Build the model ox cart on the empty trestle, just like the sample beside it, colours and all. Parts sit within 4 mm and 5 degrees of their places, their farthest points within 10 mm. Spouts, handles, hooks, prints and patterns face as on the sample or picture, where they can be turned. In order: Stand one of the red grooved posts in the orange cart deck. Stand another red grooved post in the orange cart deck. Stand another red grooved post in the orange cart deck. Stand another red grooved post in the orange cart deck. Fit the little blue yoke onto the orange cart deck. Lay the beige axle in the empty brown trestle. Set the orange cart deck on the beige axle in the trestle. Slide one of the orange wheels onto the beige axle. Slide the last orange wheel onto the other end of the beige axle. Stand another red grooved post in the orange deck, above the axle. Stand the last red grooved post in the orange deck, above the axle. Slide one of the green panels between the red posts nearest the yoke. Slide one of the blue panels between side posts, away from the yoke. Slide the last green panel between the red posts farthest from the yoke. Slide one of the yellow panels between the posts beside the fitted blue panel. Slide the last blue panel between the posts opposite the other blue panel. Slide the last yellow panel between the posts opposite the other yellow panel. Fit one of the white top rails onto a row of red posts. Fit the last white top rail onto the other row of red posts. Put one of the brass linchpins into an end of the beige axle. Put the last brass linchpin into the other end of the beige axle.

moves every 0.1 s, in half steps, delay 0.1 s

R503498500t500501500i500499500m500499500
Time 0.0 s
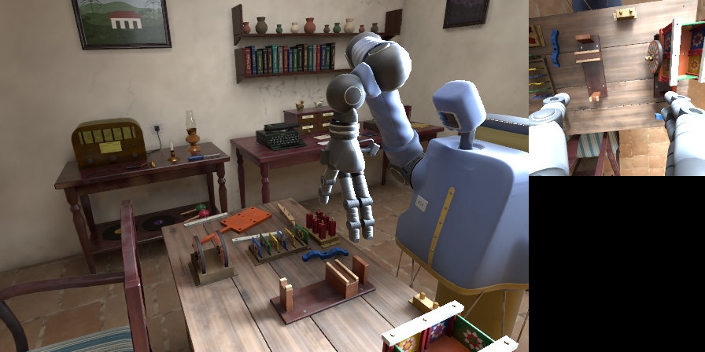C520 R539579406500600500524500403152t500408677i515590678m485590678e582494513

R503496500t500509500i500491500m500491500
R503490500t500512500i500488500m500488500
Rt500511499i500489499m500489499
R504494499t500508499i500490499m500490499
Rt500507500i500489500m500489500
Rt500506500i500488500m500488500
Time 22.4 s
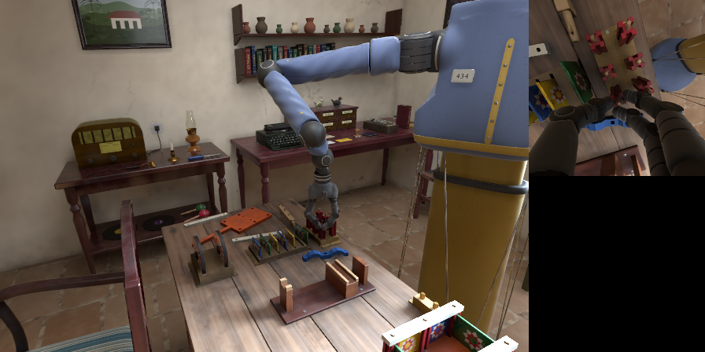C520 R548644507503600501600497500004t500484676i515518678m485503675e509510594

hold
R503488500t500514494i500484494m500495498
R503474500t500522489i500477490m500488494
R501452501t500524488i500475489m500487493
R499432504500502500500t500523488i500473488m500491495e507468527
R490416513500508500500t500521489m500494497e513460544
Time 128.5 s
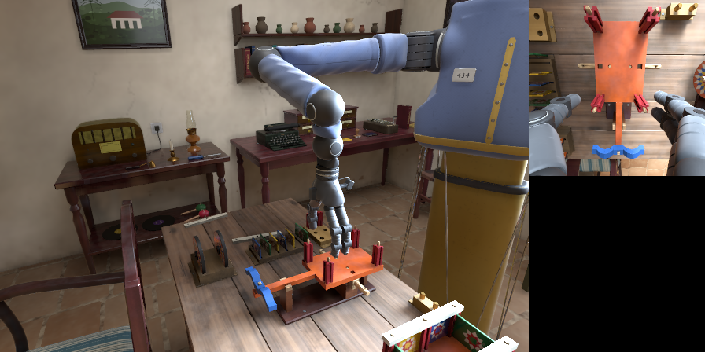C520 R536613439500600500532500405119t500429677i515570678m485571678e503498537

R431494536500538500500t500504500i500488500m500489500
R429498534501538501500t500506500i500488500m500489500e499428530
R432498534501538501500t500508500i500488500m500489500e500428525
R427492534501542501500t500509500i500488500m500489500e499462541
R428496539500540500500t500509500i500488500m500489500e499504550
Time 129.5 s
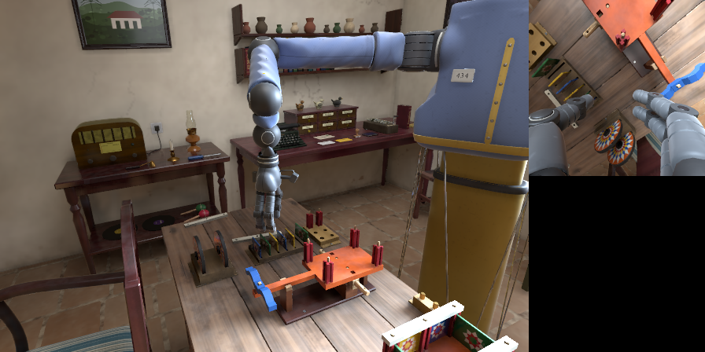C520 R496611459501600500460500408058t500453677i515533678m485536679e502490561

R432496534500538503500t500512500i500495500m500494500
R432496534501538501500t500512500i500496500m500495500
R432498534500538500500i500499500m500498500
R432500534499538501500t500504499i500495499m500494499
R432504534500538503500t500503500i500499500m500499500e500506514
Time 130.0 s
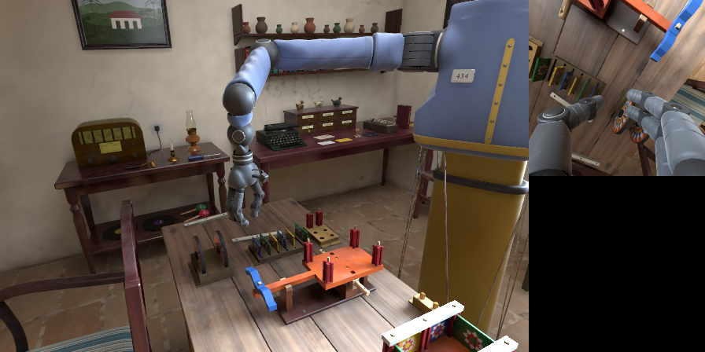C520 R477611468501600499430500429033t500470677i515526678m485525678e503492568

R434510533501536501500t500505499i500496499m500496499
R437526530501534501500t500511497i500493498m500493498
R446544529500532503500t500501500i500499500m500500499
R458550523500524503500t500499501i500503501m500503501
R470548519500518503500t500496502m500505501
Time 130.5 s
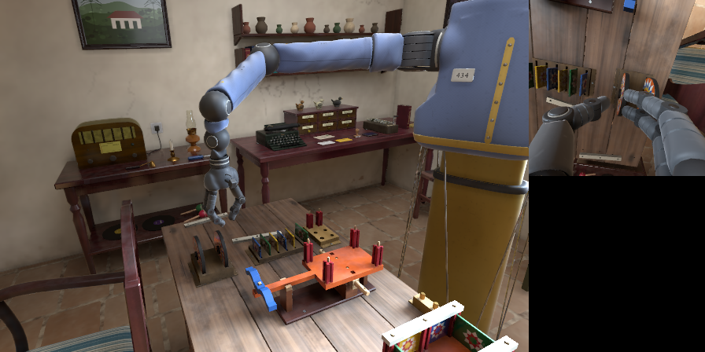C520 R461617475501600500412500452019t500478675i515520677m485519677e503495569

R483536509499512501500
R492526506499508501500
R497512503e500506492
R501506501
hold
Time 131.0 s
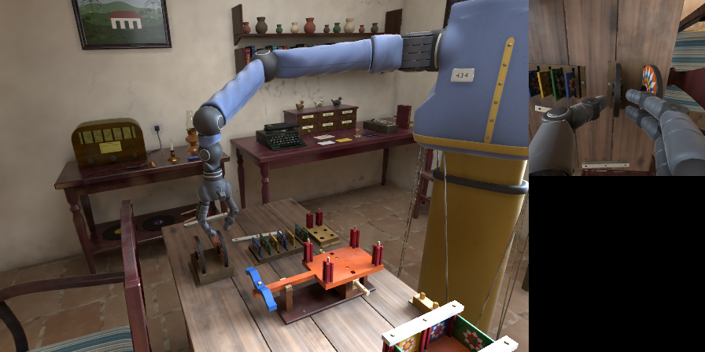C520 R455627478500600499408500461028t500474677i515524678m485524678e503500567

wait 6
R504496501
hold
hold
hold
R504506501
R504516501501502501500
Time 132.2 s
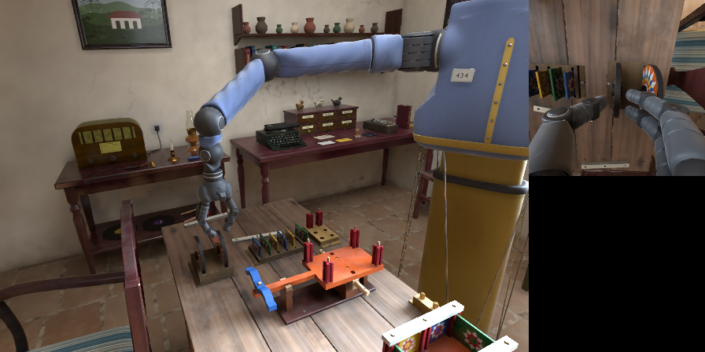C520 R455627478500600499408500461028t500474677i515524678m485524678e503500568

R504524501
R503526500500500503500
R501520501
R503512500
hold
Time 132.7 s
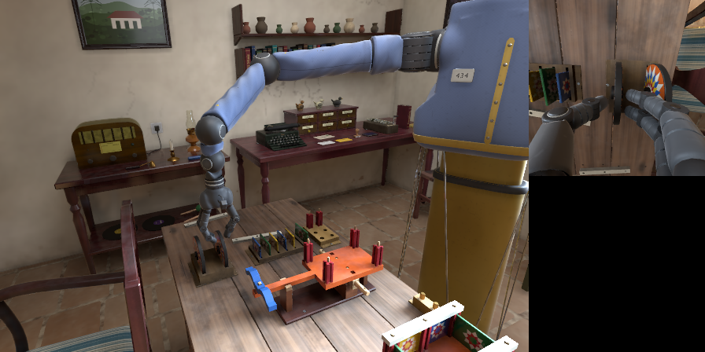C520 R455634479499600500408499462028t500474677i515524678m485524678e503504567

hold
R503496500t500504500i500496500m500496500
Rt500505500i500495500m500495500
Rt500505500i500495500
Rt500505500i500495500m500495500
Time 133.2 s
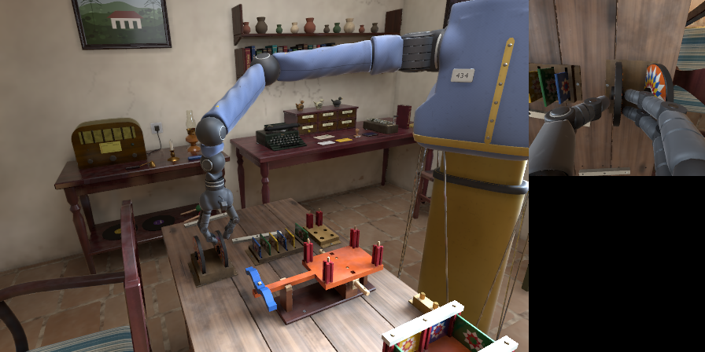C520 R455635479499600500408499462020t500478677i515521678m485521678e503504566

Rt500505500i500495500m500495500
Rt500505500i500495500m500495500
Rt500505500i500495500m500495500
Rt500505500i500495500m500495500
Rt500503499i500497499m500498499
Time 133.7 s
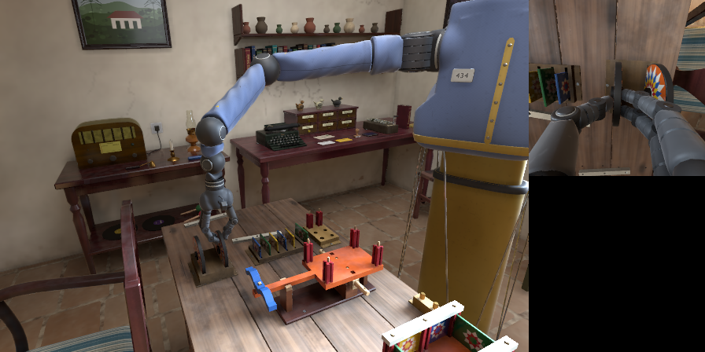C520 R455635479499600499408499462008t500484677i515515679m485515679e503504566

Rt500510495i500492496m500492496
Rt500517491i500487494m500487494
Rt500519491i500486494m500486494
Ri500486494m500486494
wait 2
R504486501
R504472501
R503448500
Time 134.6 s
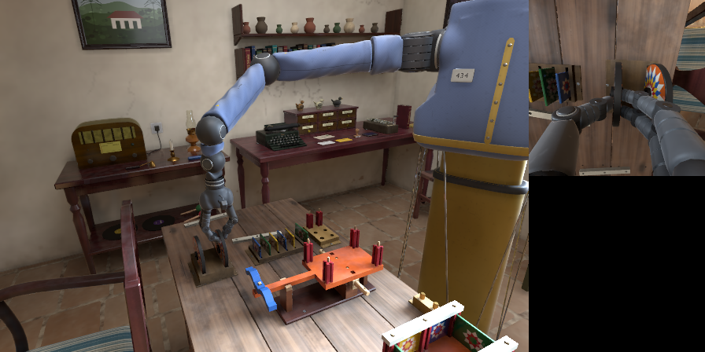C520 R455633479499600499408498462006t500486676i515514678m485514677e503503567

R506426500e497468503
R520416497500492500500
R538422498501480499500
R555452498501470499500
R564480495501464499500
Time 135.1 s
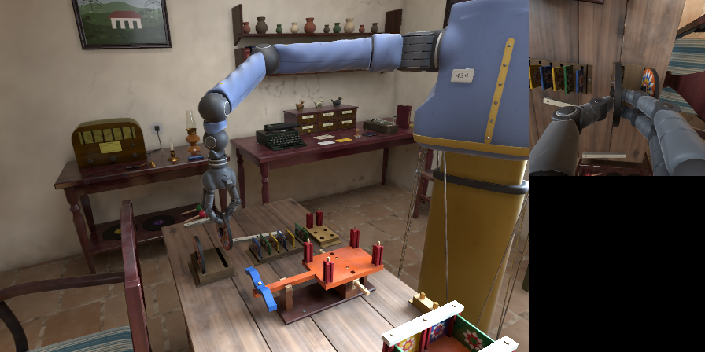C520 R460615478498600499412498453006t500486676i515514678m485514677e503495572

R571500497501462499500
R569502495501462499500
R572504495500462500500e500496508
R572504495499462499500
R574504497500462497500
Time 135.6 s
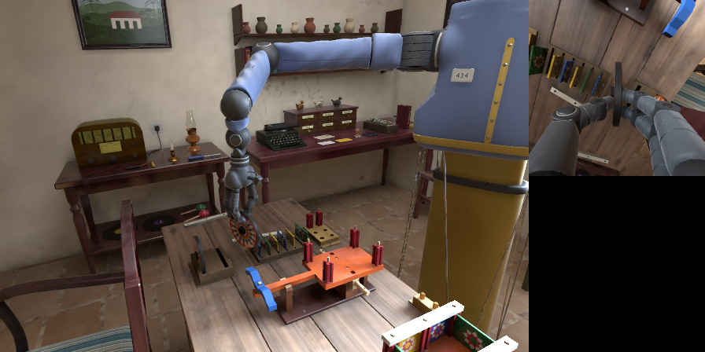C520 R478616477498600499433498425006t500486676i515514678m485514677e504493576

R572504498501462499500
R571504497501462499500
R571504497500462500500
R571504497500462500500e500498497
R572504498501462499500
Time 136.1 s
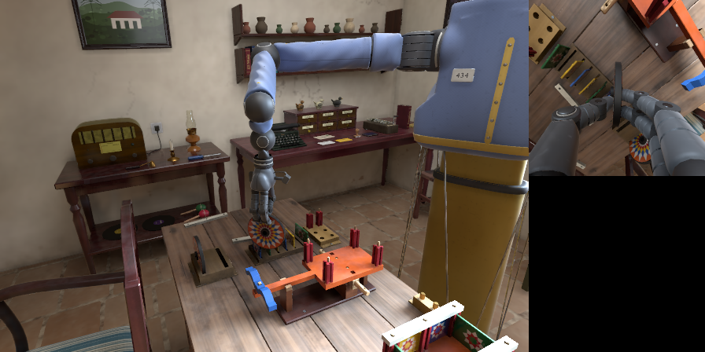C520 R497618476499600499464499407006t500486676i515514678m485514677e504494577

R571504497501464499500
R569504495500464497500
R572504495499462499500
R574504497500462500500
R571506497500462500500e498504482
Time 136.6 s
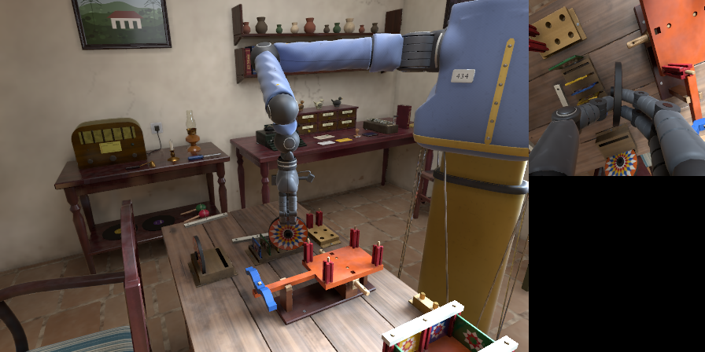C520 R515620475499600499498499400006t500486676i515514678m485514677e504494575

R571510497501462499500e497502477
R566518495501466499500
R562528497500468500500
R552536498500472500500
R540540500500480500500
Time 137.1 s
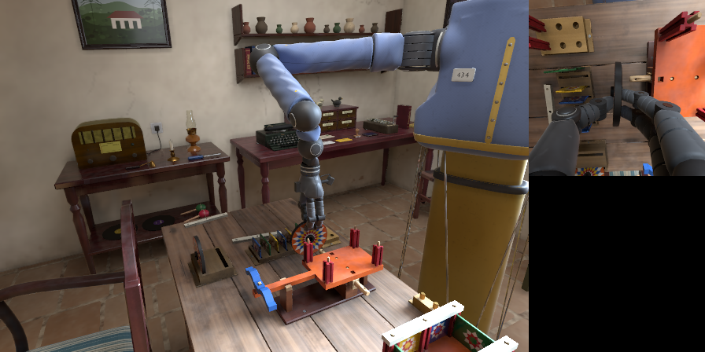C520 R532626475499600500530500405006t500486676i515514678m485514677e503496568

R527534498499486499500
R517526500499492499500
R510512501500496500500
R508504500
R504500499
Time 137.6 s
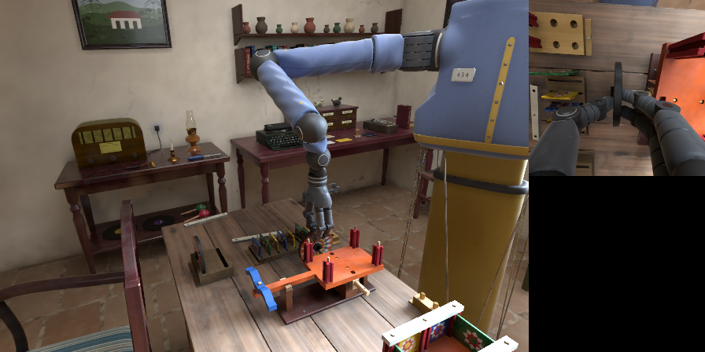C520 R537633474500600500539500408006t500486676i515514678m485514677e503501564

hold
hold
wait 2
R504496499e499496504
R508498494497502500500e499496507
R508498491496502499500
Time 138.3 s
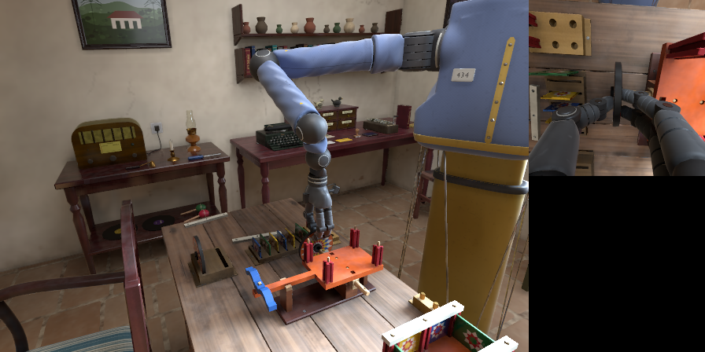C520 R537634474500600500539500408006t500486676i515514678m485514677e502501564

R507496490
R506496489497502500500
R507498487
R508498489500500500500
R510496490
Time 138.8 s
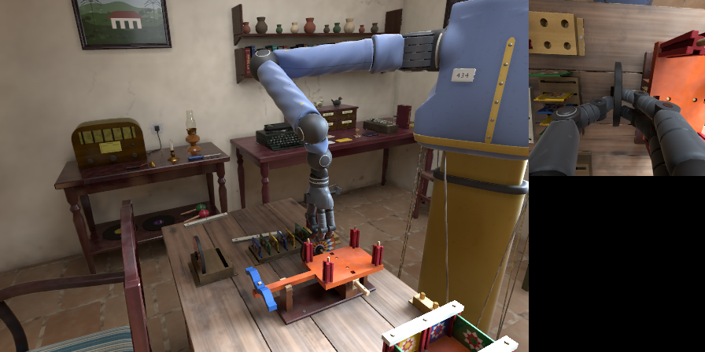C520 R538634471500600497538497407006t500486676i515514678m485514677e502501562

R508496489
R507498490
R507496493
R506496497
hold
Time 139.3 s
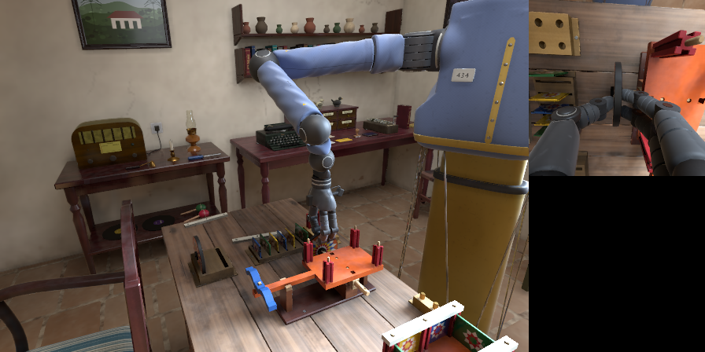C520 R540634469500600497538497408006t500486676i515514678m485514677e502501560

hold
R504496493
R508496486
R513498479
R513498476
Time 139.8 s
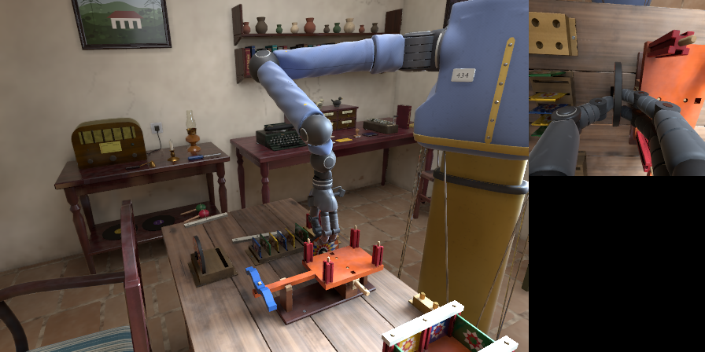C520 R540634467500600497538497407006t500486676i515514678m485514677e502501558

R514496474
R513496476
R510496482
R508496489
R506498494
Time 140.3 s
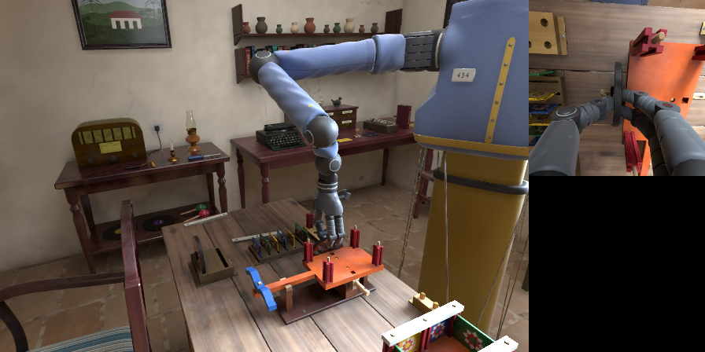C520 R543634461500600497538497407006t500486676i515514678m485514677e502502551

Rt500514494i500489496m500489496
Rt500505498i500496499m500496499
Rt500499500i500501500m500501500
Rt500498500i500502500m500502500
Rt500497500i500503500m500503500
Rt500496500i500504500m500504500
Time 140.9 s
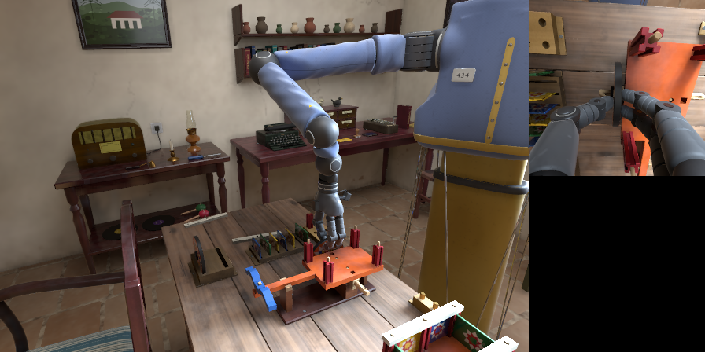C520 R543634460500600497538497408010t500483677i515515678m485516678e502503551

Rt500495500i500505500m500505500
hold
Rm500502500
Rt500499500
hold
hold
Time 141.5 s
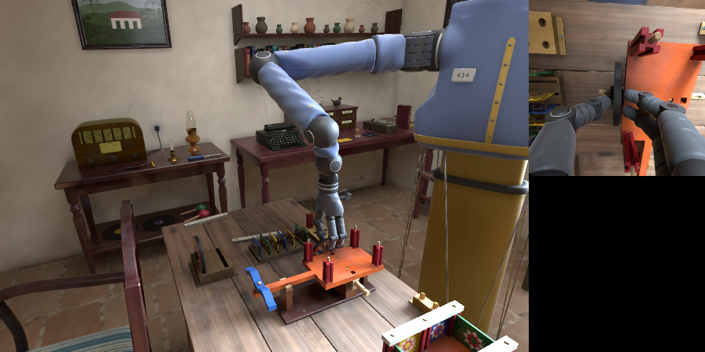C520 R543634460500600497538497408021t500478677i515521678m485521678e502503551

R503486500e499488504
R503472500t500496500i500503500m500503500
R497448500500502500500
R487434501500506500500t500497500i500503500m500503500
R459442504500520500500
